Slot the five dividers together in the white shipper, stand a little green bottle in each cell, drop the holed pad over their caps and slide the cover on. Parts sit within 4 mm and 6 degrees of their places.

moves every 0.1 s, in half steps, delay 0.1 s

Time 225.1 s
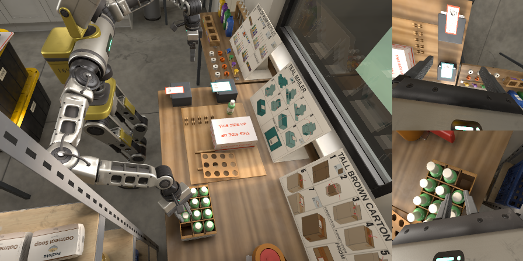C556 R497708297534587463427500432029e412633315 L497663477500600500491500600110e456617536

R534452579500472500503
R540474597500470500500
R545490604500470500500
R544496606500470500500
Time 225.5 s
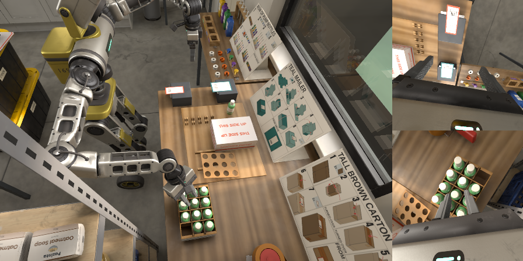C556 R504698312540586470440500420032e413633315 L497663478500600500491500600110e456617536

R543498607500470500500e547524507
R543498607500470500500
R544496606500470500500
R541498606500470500500
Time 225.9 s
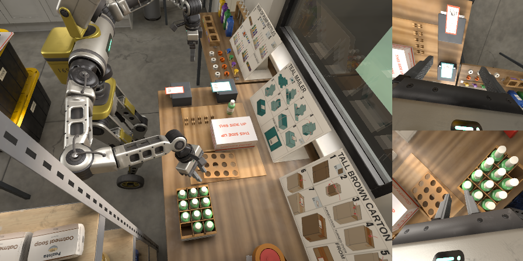C556 R513697335546586480460500409032e423639317 L497663477500600500491500600110e456617536

R543498607500472500503
R543498607500472500500
R541496606500470500500e563518536
R541496606501470498500
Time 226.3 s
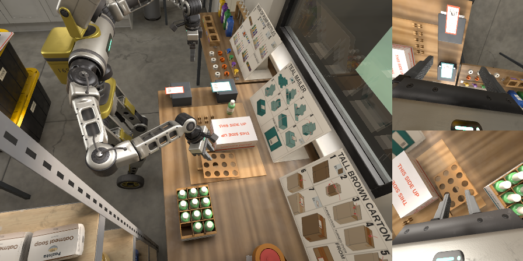C556 R523697359549587490481500402035e436646323 L497663478500600500491500600110e456617536

R541498606501470498500
R541498606502470501500
R541496606502470501503
R540496608500470500500
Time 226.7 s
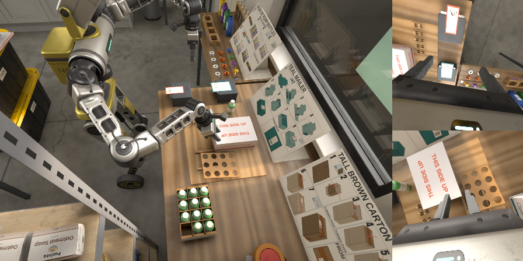C556 R532696382550587502504500400035e450649333 L497663477500600500491500600110e456617536

R540498608498470499500
R541498606500472500500
R539496605501472498500
R538496607501470498500
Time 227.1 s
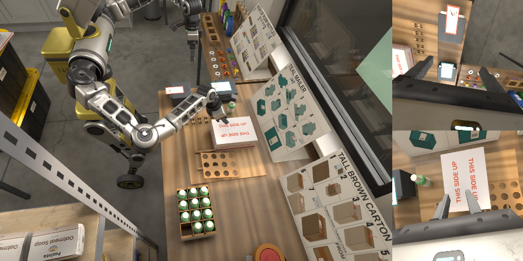C556 R541696406548587513526500403038e463652348 L497663478500600500491500600110e456617536

R538498607501470498500
R539500605500470500500
R534506595500474500503
R527512575501478498500
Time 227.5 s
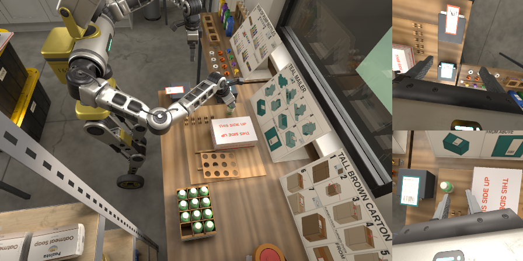C556 R549696429544587523547500412038e472652368 L497663478500600500491500600110e456617536

R518516548501486498500
R508512521500492500500
R504508505
hold
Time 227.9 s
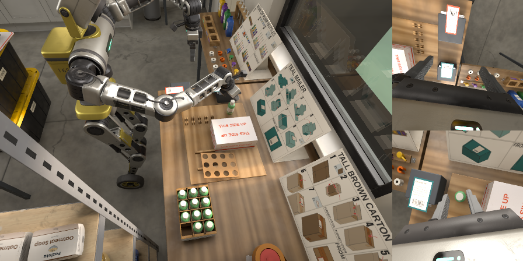C556 R553698441541587528557500418041e475651380 L497663478500600500491500600110e456617536

hold
hold
R499520497
R499538497501502498500
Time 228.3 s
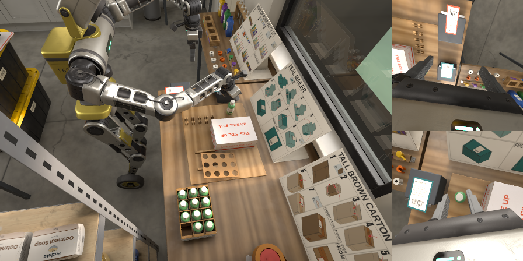C556 R554699441541587529557500418041e475652380 L497663478500600500491500600110e456617536

R501544498
R501538498
R499530502
R499520502
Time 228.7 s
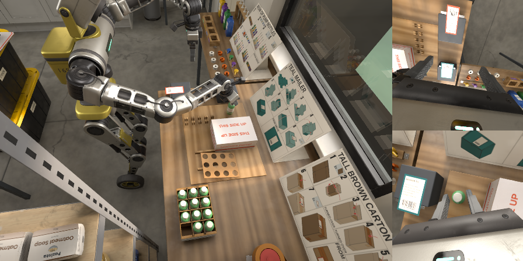C556 R554708441542586529557500418041e474656381 L497663478500600500491500600110e456617536

R500510500
R500506500
hold
hold
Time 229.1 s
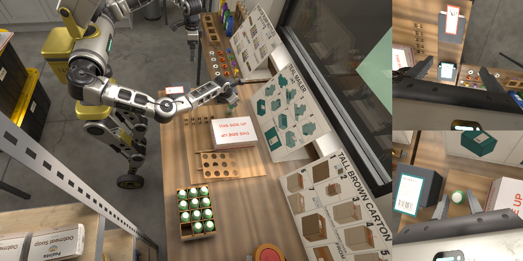C556 R554710441542586529557500418041e474657381 L497663478500600500491500600110e456617536

R500500500500500500474
hold
hold
hold
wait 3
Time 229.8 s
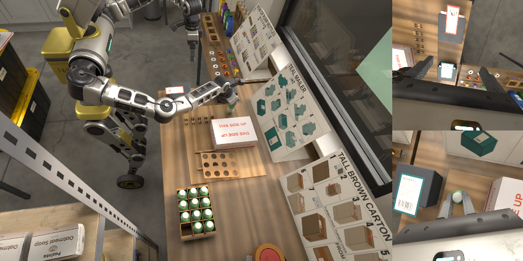C556 R554710441542586529557500418021e474657381 L497663478500600500491500600110e456617536

hold
R500490500500498500493
R499478502499498502504
R499460502
R499448502
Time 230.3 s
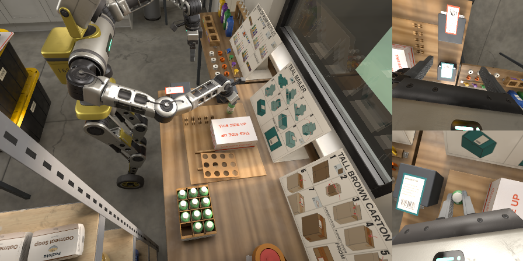C556 R553707441541587528557500418021e474656381 L497663477500600500491500600110e456617536

R501442498
R501440494500502500500
R492440467500514500500
R481442439500526500500
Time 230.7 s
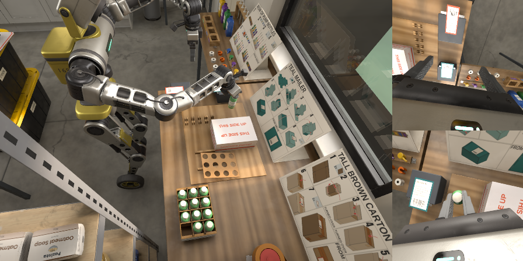C556 R553694440541587528556500417021e475650379 L497663478500600500491500600110e456617536

R473460413500532500500
R468478401502532501500
R467492396502532501500
R467494396500534500500
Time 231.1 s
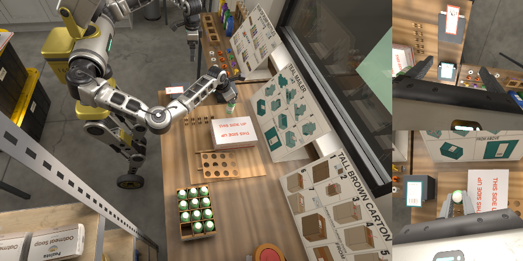C556 R547687421547586518535500406021e472648363 L497663478500600500491500600110e456617536

R465496395499534502500e461488425
R465496395499534502500e458488430
R465496395499534502500
R467496396500532500500
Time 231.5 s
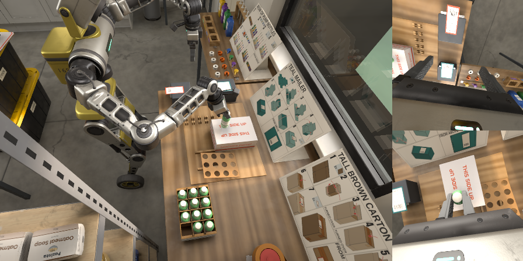C556 R540685398550587505510500401021e463646346 L497663478500600500491500600110e456617536

R467494396500532500500
R465492395500532500500
R464494397499532502500
R464496397499534502500
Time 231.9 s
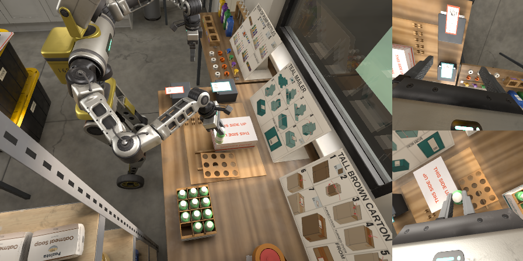C556 R532684375550587493486500401021e452645333 L497663478500600500491500600110e456617536

R464494397500534500500
R464494397500532500500
R464494397500532500500
R463492398500532500500
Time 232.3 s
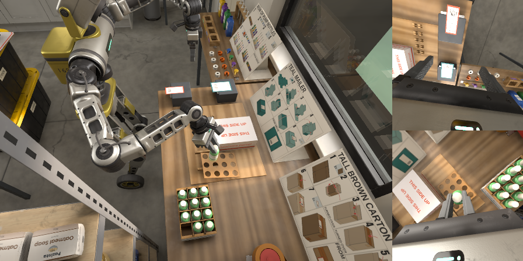C556 R524683352546587481462500408021e440642325 L497663477500600500491500600110e456617536

R463494398499532502500
R463494398499534502500
R463494398500534500500
R462494397500532500500
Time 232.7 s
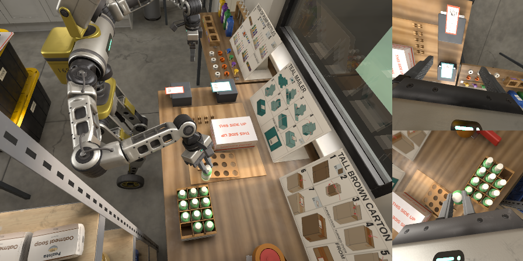C556 R516681330540587470440500420021e429639319 L497663478500600500491500600110e456617536

R462492397498532499500
R462492397498534499500
R463496398500534500500
R462500400499532502500
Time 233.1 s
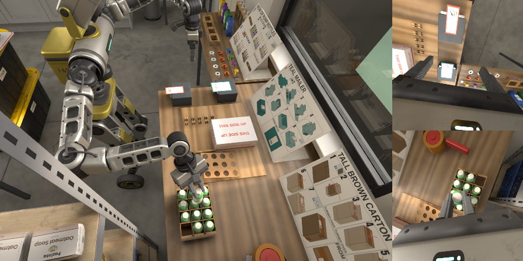C556 R507680307531587461422500438021e420635316 L497663478500600500491500600110e456617536

R465514404499528502500
R468530413500524500500
R477542442
R488544469498504499500
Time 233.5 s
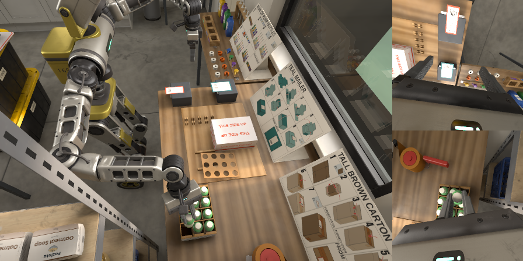C556 R500685288522587456411500454021e416634315 L497663477500600500491500600110e456617536

R495532490
R498514499
R500504500
R502500501
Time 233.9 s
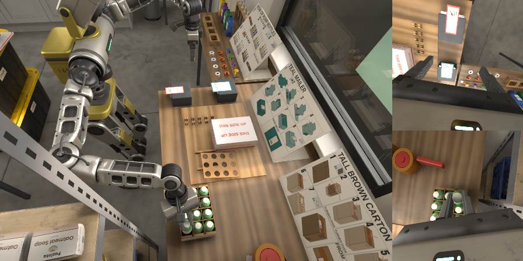C556 R499690285523586455411500455021e415634315 L497663478500600500491500600110e456617536

hold
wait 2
R499506502
R499514502
R497522501
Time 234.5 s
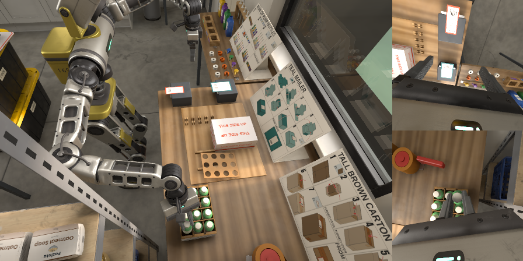C556 R499691286523587455411500455021e415634315 L497663478500600500491500600110e456617536

R499528502
R500540500
R500550500
R500554500
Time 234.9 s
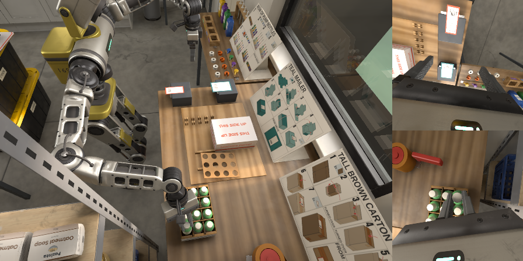C556 R499699285523587455411500455021e416635316 L497663478500600500491500600110e456617536

R499552502
R499544502
R500532500
R500518500
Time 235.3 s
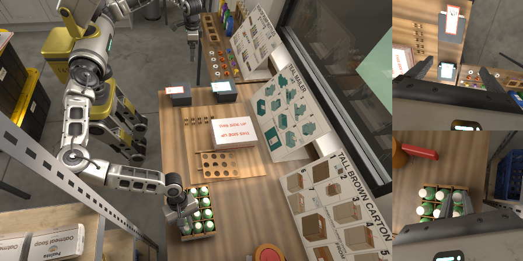C556 R499710286523587455411500455021e418638316 L497663477500600500491500600110e456617536

hold
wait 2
R500500500500500500510
R500500500500500500508
hold
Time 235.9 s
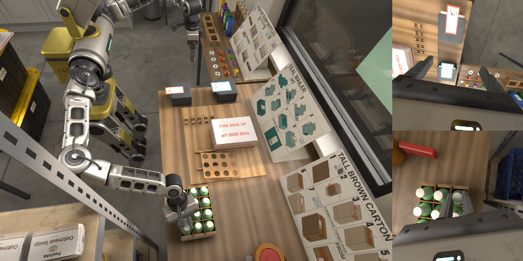C556 R499711286523587455411500455029e419639316 L497663478500600500491500600110e456617536

hold
R500490500
R500468500
R507454519505504503508
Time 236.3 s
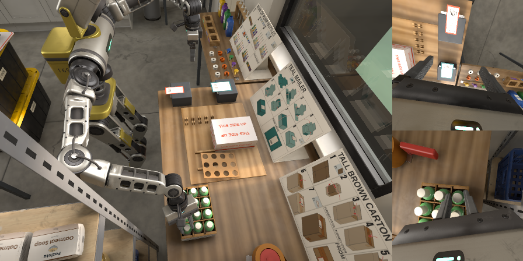C556 R499709286523587455411500455029e419638316 L497663477500600500491500600110e456617536

R522454553511510509500
R535472582515514514515e554516514
R540496597517516515500e568518523
R543512603517514515507
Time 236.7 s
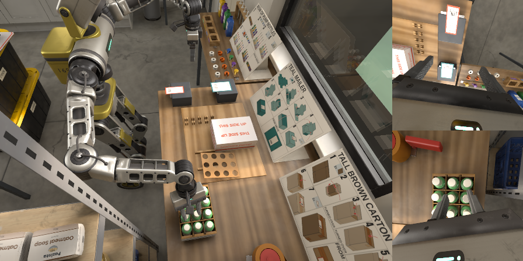C556 R504702298513591462408497462044e424639318 L497663478500600500491500600110e456617536

R543520603517514515500
R543522603518516513508
R543520603516516512500
R543520603516514512507
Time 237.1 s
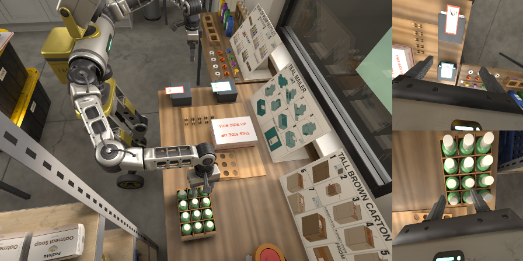C556 R514706321500596473404492472059e441645325 L497663477500600500491500600110e456617536

R545520604519514511500
R545520604519516511507
R545522604519516511500
R537526593518514509505
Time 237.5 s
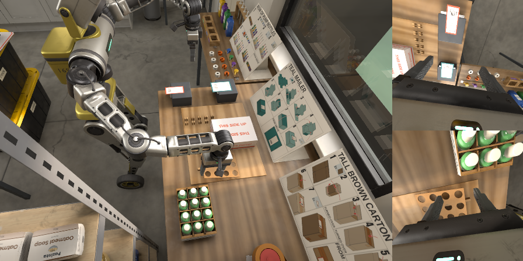C556 R523710344488598487403486482073e457649339 L497663477500600500491500600110e456617536

R530528574513510506500
R520524545510506503500
R509516520
R502508504503502499500
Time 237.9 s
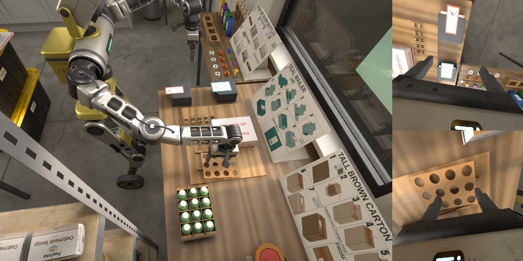C556 R529715357483599498402483487078e467652354 L497663478500600500491500600110e456617536

hold
hold
R500500500
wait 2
R500520500497498501500
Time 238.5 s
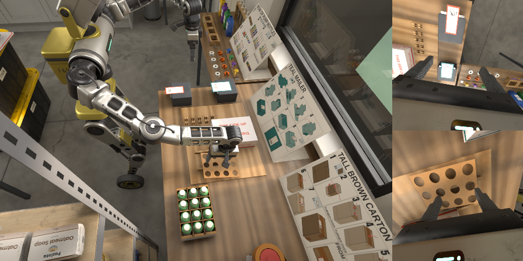C556 R529716358483599499402483487078e467652355 L497663478500600500491500600110e456617536

R500540500
R502546501
R500540500
R500528500
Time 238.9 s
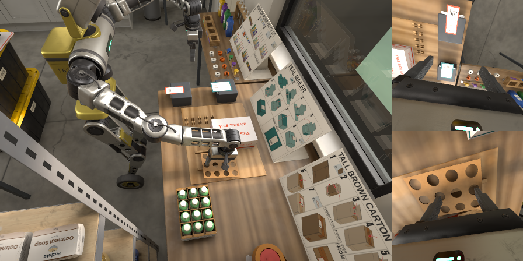C556 R529724358483599497402483487078e468655358 L497663478500600500491500600110e456617536

R500520500
R500512500
R500504500500500500479
hold
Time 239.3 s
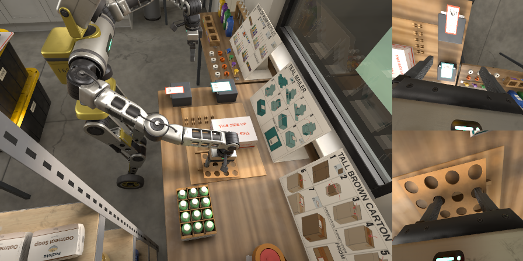C556 R529728358483599497402483487078e468657361 L497663478500600500491500600110e456617536

hold
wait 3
R500496500
R500468500
R499436497500496500500
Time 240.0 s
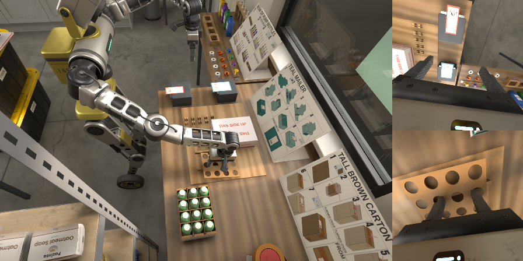C556 R529727358483599497402483487060e468656361 L497663478500600500491500600110e456617536

R491426476501474498500
R482432452503450495500
R477450430503438495500
R471464420503436495500
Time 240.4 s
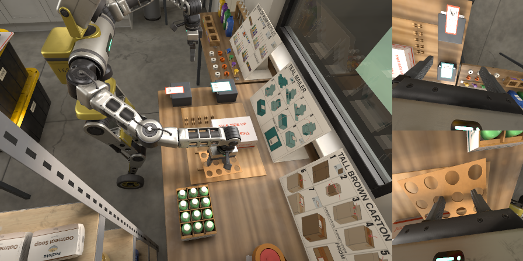C556 R527713353486599495407485468060e464651349 L497663478500600500491500600110e456617536

R469476416503436495500
R470480414505438496500
R470480414507438497500
R468480413507436497500
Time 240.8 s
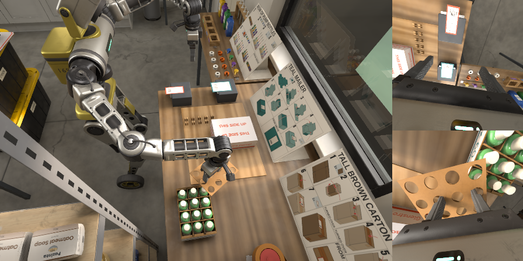C556 R521707335493599492432490428060e453647335 L497663477500600500491500600110e456617536

R467482415507436497500
R467482415505438499500
R467482415505438499500
R470484419507438500500
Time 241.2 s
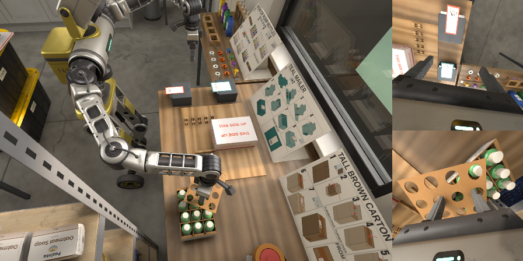C556 R514702316498600495473495404060e443644327 L497663477500600500491500600110e456617536

R474492431505446499500
R480502448504460500500
R488506469502476501500
R496506488500488500500
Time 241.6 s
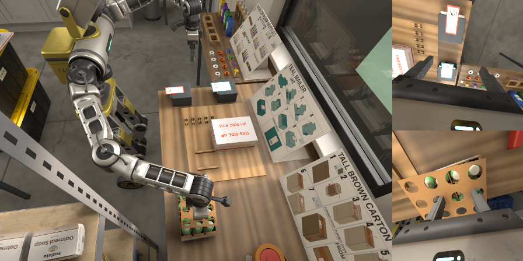C556 R508701301500600499511499401060e440642325 L497663477500600500491500600110e456617536

hold
hold
hold
R500506500
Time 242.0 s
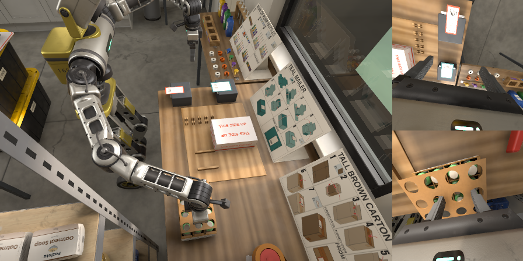C556 R507701299500600500517500401060e440643325 L497663478500600500491500600110e456617536

R499510502
R501516503
R500520500
R500522500
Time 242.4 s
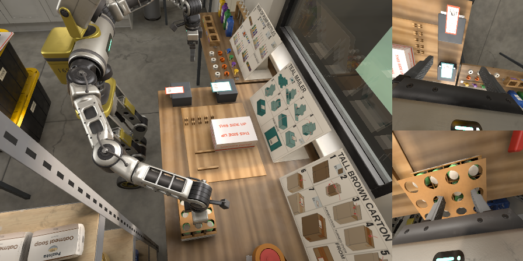C556 R507704299500600499517499401060e440643325 L497663478500600500491500600110e456617536

R500520500502498501500
R500512500
R500504500500500500500
hold
